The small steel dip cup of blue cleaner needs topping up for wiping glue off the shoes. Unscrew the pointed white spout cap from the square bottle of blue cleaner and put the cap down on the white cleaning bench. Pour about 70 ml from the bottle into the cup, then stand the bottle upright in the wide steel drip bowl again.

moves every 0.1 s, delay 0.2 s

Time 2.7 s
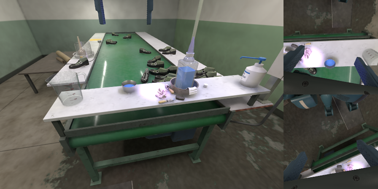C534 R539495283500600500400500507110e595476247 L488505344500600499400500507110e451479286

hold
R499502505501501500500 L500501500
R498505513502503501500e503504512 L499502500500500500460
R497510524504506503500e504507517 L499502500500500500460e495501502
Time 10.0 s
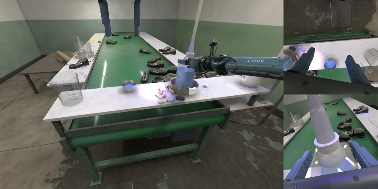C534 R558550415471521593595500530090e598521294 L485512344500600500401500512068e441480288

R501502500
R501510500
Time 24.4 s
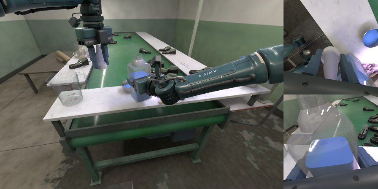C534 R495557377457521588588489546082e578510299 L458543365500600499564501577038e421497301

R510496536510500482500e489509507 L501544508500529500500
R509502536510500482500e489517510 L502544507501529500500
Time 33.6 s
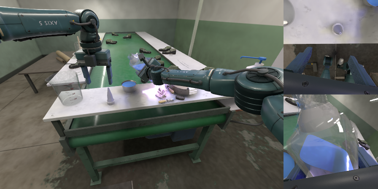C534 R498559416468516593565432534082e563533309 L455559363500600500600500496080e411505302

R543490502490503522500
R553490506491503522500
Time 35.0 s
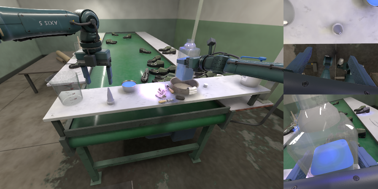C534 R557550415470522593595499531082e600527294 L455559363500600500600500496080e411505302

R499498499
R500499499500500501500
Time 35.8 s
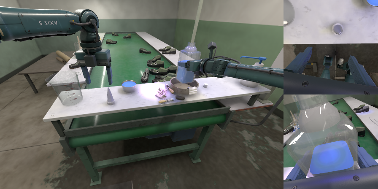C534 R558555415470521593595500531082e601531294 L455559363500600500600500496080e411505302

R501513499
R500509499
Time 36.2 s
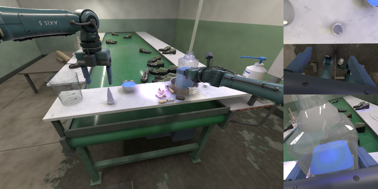C534 R558565415470521593595500531082e602541294 L455559363500600500600500496080e411505302

hold
hold
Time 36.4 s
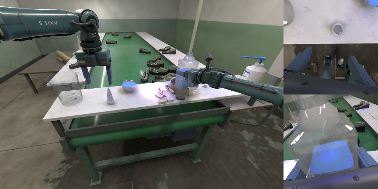C534 R558566415470521593595500531082e602542294 L455559363500600500600500496080e411505302

hold
R499498500
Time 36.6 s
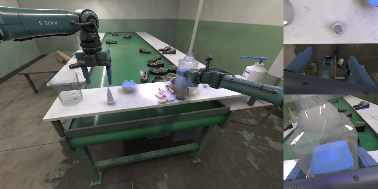C534 R558566415470521593595500531082e602542294 L455559363500600500600500496080e411505302

hold
hold
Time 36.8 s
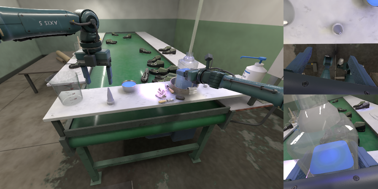C534 R558566415470521593595500531082e602542294 L455559363500600500600500496080e411505302

hold
hold
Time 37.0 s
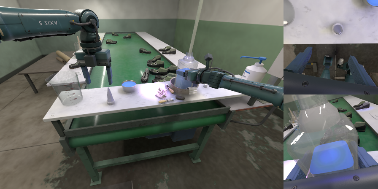C534 R558566415470521593595500531082e602542295 L455559363500600500600500496080e411505302

R500500499
R500502499
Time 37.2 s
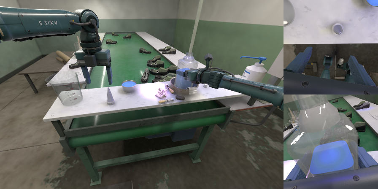C534 R558566415470521593595500531082e602542295 L455559363500600500600500496080e411505302

R500502499
R500504500
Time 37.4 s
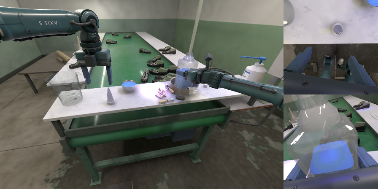C534 R558566415470521593595500531082e602542295 L455559363500600500600500496080e411505302

R500499500
hold
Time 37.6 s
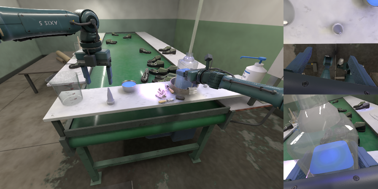C534 R558566415470521593595500531082e602543295 L455559363500600500600500496080e411505302

hold
hold
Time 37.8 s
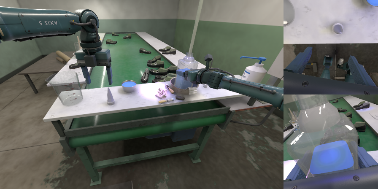C534 R558566415470521593595500531082e602542295 L455559363500600500600500496080e411505302

hold
hold
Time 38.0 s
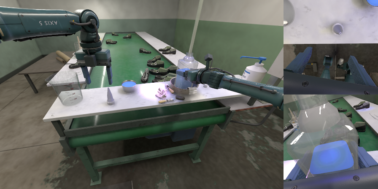C534 R558566415470521593595500531082e602542295 L455559363500600500600500496080e411505302

R499500500500500499516
hold
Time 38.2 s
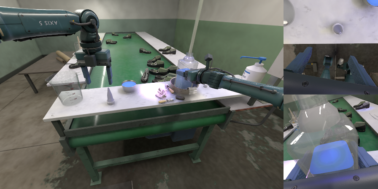C534 R558566415470521593595500531082e602542295 L455559363500600500600500496080e411505302

hold
hold
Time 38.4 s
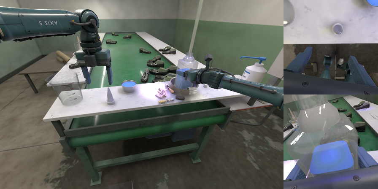C534 R558566415470521593595500531083e602542295 L455559363500600500600500496080e411505302

hold
hold
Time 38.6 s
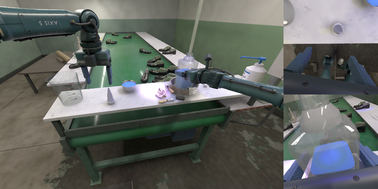C534 R558566415470521593595500531098e602542295 L455559363500600500600500496080e411505302

R501499496500500500512
R504497489
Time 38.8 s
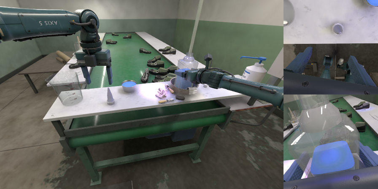C534 R558566415470521593595500531098e602542295 L455559363500600500600500496080e411505302

R507494480
R509490473
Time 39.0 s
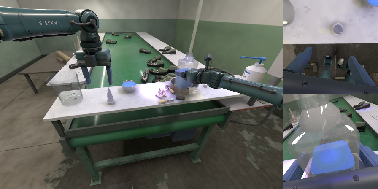C534 R558566414470521593595500531101e603542294 L455559363500600500600500496080e411505302

R509487469
R509484469
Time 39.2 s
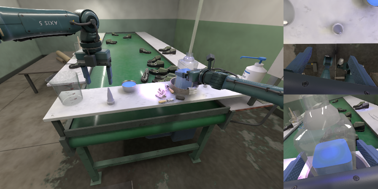C534 R559565410470521593595500531110e606542291 L455559363500600500600500496080e411505302

R508486474
R506488481
